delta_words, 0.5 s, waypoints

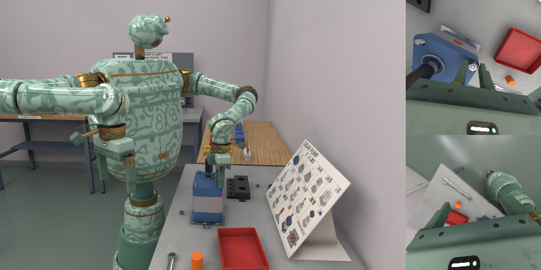R -223 328 685, 0 100 0, -77 1 64, 110. L 62 457 947, -1 100 0, 17 0 -99, 26. Base. Camera 621, 0 28 96, 100 0 0

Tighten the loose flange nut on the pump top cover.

R right 0 L right 0 cw 5 close 26 B500500500
